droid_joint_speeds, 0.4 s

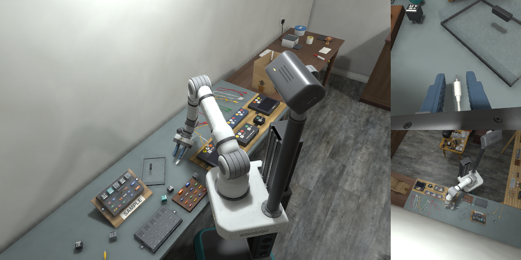R joints 77 59 103 46 62 16, 290 -369 58, 51 58 -64, 75 -66 0, 27. Torso joints 599. Base. Camera 314 731 1279, -9 -73 -68, -99 16 -4

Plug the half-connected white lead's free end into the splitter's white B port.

[0.00, 0.11, -0.05, 0.01, -0.03, -0.05, 0.81, 0.000, 0.000, 0.000, 0.000]
